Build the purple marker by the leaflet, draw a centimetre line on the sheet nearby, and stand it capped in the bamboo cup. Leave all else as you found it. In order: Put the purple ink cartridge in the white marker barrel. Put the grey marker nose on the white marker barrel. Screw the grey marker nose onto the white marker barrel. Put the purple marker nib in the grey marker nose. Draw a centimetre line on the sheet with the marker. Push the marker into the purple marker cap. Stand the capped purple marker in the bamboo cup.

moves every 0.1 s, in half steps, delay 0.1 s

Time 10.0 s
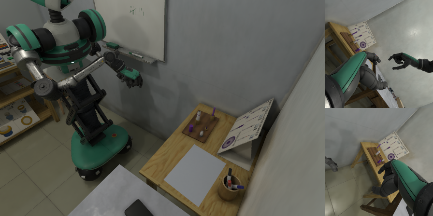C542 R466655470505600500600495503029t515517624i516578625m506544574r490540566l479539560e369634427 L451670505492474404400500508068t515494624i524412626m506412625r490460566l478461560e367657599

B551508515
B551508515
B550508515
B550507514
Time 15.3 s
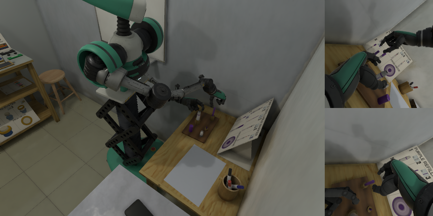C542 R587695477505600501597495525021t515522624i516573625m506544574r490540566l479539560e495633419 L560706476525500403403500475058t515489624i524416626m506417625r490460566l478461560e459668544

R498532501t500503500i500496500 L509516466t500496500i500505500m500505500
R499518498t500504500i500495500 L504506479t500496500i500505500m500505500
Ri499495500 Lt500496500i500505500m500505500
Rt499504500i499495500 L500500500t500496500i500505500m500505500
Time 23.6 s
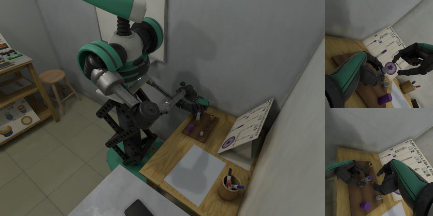C542 R560695461508600501595492530023t516520624i515573626m506544567r490541560l478540554e482633385 L561709470525500403403500475016t515472624i524441626m506440626r490457556l478458551e461669541

R513506425499484506500m500500506
R511508426499484506500m500500504r500500502l500500502
R509520433501486504500t500499500r500500502 Lt501488497m500507496
R508534441500488503500r500500502l500500502
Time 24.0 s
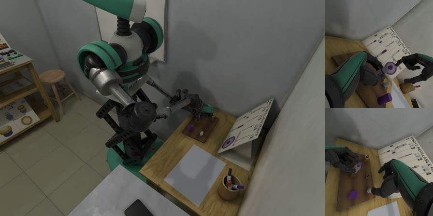C542 R563697446505600501591495541035t515512624i515581626m506544573r490541564l478540558e479628378 L561709470525500403403500475016t515472624i524441626m506440626r490457556l478458551e461669541

R504550462500492503500m500500501
R502556483
R499550498
R498534501l501499501
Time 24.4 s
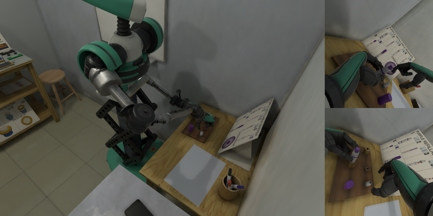C542 R563708440503600501590496544035t515512624i515581626m506544574r490541565l478540559e478631379 L561709470525500403403500475016t515472624i524441626m507441625r490457556l478458551e461669541

R498518501
hold
hold
hold
R500522500t500505500i500495500e502504506 Lt502484496i498510497m499508497
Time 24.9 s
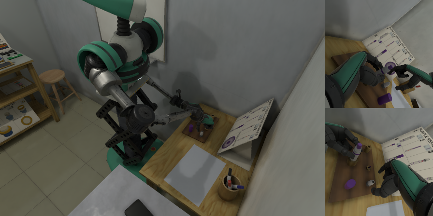C542 R563710441504600501590496544035t515512624i515581626m506544574r490541566l479539560e478632380 L561709470525500403403500475016t515472624i524442626m507441625r490457556l478458551e461669541

R498544501502498499500e502514513 Lt502483495i498510496m499508496
R498554501t500505500i500495500e501522517 Lt502482495
R500546500t500504500i500494500e501522517 Lm499509496
R500526500t500504500i500494500e500512510
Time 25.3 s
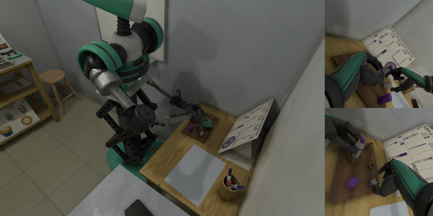C542 R563719441504600502589496544028t515517624i515576626m506544574r490541566l479539560e478636383 L561709470525500403403500475015t515472624i524442625m507441625r490457556l478458551e461669541

Rt500504500i500494500
R500500500t500504500i500494500
Rt500504500i500494500
Rt500504500i500493500
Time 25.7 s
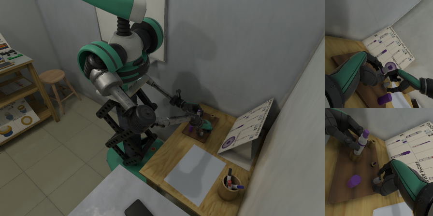C542 R563721441504600502589495544019t515522624i515568626m506544574r490541566l479539560e478636384 L561709470525500403403500475015t515472624i524442625m506441625r490457556l478458551e461669541

Rt500505500i501493500
Rt500505500i501493500
Rt500505500i501493500
Rt500505500i501493500
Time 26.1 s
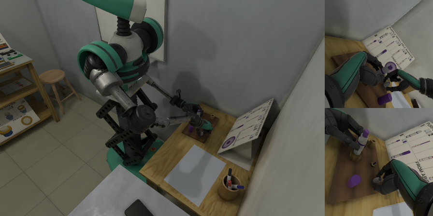C542 R563721441504600502589495544010t515527625i516560626m506544574r490541566l479539560e478637384 L561709470525500403403500475015t515472624i524442625m506441625r490457556l478458551e461669541

Rt500501500i500497499
Rt500507498i501492497m500500499l500500499
Rt501514496i502486494m500500497r500500497l500500497
Rt502519494i503483493l501500497
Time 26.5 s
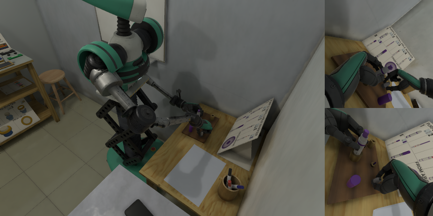C542 R563721441504600502589495544007t515528625i516557626m506544574r490541565l479539559e478636384 L561709470525500403403500475015t515472624i524442625m506441625r490457556l478458551e461669541

Rm500500497r500500497
Rt502519494i503483493m500500497r500500497l501501497
Rt501513497i501488496m500500497
R500496500t501508498i500492497m500500497r500500497l500500498
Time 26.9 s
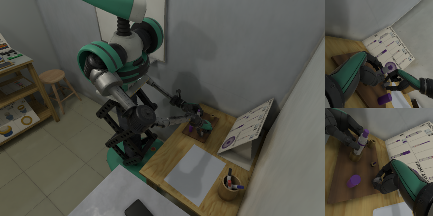C542 R563721441504600502589495544006t515529624i517556626m506544570r490540561l479539555e478636384 L561709470525500403403500475015t515472624i524442625m506441625r490457556l478458551e461669541

R500476500m500500497r500500497l500500498
R500452503m500500497
R500426510m500500497r499501498l500501498
R498410517
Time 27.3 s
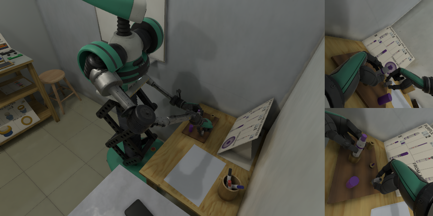C542 R563715441504600502589495544007t515529624i516557626m506544566r491540558l479540553e478633380 L561709470525500403403500475015t515472624i524442625m506441625r490457556l478458551e461669541

R497398522500500497500t501510498i501491497m500501498l500501499e503458478
R496398528t501512497i502489496m500501498r500501499l500501499e507458482
R495414549502500499500t501513497i502487496e514470499
R490436573502500499500t502515496i503486495r500501499l500501499e523488517
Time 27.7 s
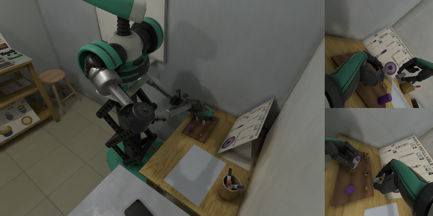C542 R562694446506600502589494544007t515529624i516557625m506545563r490542557l478541552e479626377 L561709470525500403403500475015t515472624i524442625m506441625r490457556l478458551e461669541

R487464592t502517495i503484494r500501499e531504537
R488488597502500499500t502515496i502486495e532516549
R491508577t501509498i500491497r500501499e524520545
R494518548t501508498i500492497e513518530
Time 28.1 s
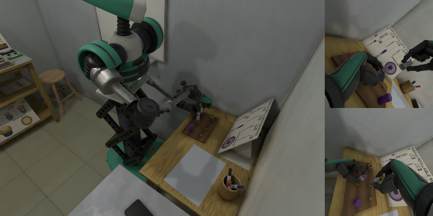C542 R560688465507600504589492544007t515529624i516557626m506545563r490543556l478542551e485628385 L561709470525500403403500475015t515472624i524442625m506441625r490457556l478458551e461669540

R496514521
Rr500500501
Rl500500501
R500500500
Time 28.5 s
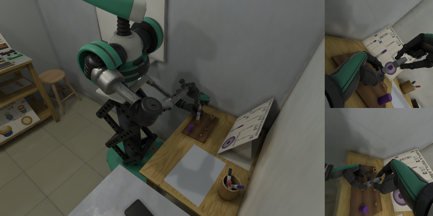C542 R560690469507600504589492544007t515529624i516557626m506545563r490543557l478542551e486629387 L561709470525500403403500475015t515472624i524442625m506441625r490457556l478458551e461669541

hold
R501502502
R500504503500500503500
hold
hold
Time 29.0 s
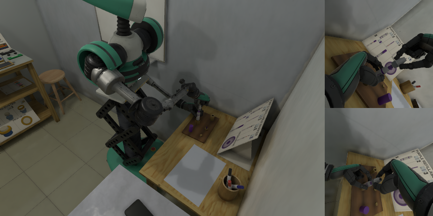C542 R560691469506600503589493544007t515529624i516557626m506545563r490543557l478542552e486629388 L561709470525500403403500475015t515472624i524442625m506441625r490457556l478458551e461669541

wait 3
R500502500
R500506500
R498508501
R500510500
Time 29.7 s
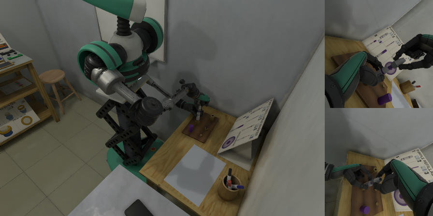C542 R559692469506600503589493544007t515529624i516557626m506545563r490543557l478542552e486630388 L561709470525500403403500475015t515472624i524442625m506441625r490457556l478458551e461669541

R500510500
R500512500
R500510500
R500508500
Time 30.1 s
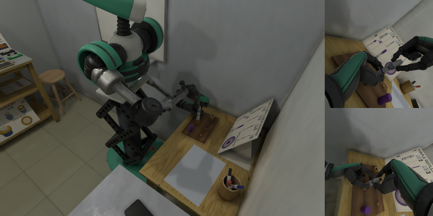C542 R560694469506600503590493544007t515529624i516557626m506545563r490543557l478542552e486631389 L561709470525500403403500475015t515472624i524442625m506441625r490457556l478458551e461669541

R500506500
R500506500
R500504500
R500504500
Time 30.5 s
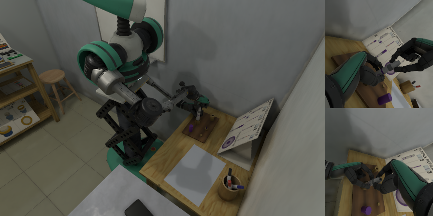C542 R560695469506600503589493544007t515529624i516557626m506545563r490543557l478542552e485632389 L561709470525500403403500475015t515472624i524442625m506441625r490457556l478458551e461669541

R500504500
R500504500
R500504500
R500500500t501510497i501491497l501500500
Rt502512497i502489497r500500499
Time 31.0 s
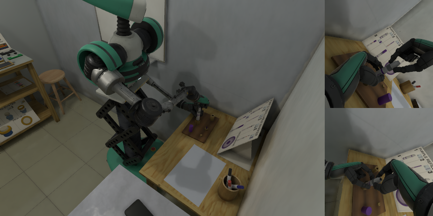C542 R560696469506600503589493544007t515529624i516557626m506545563r490543557l478542552e485632389 L561709470525500403403500475015t515471624i524442625m506441625r490457556l478458551e461669541

hold
Rl500500499
Rt501511497
hold
Rt501510498i501490497
Rt501503499i501497499m500500501r500500501l500500501
Rt500495500i500505500m500500502r500499502l500499502
Rt498496500i502504500m500500503r500499503
Rt494498500i506502500m500500503l501499502
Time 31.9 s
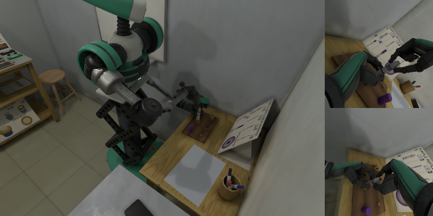C542 R560696469506600503590493544012t515526624i517560626m507545565r490542558l478541552e485632389 L561709470525500403403500475015t515471624i524442625m506441625r490457556l478458551e461669541

Rt489503500i510498500r500500502
Rt488506500i511495500m500500502l501500502
Rt493507500i507494500r500500502
Rt500508500i500492499
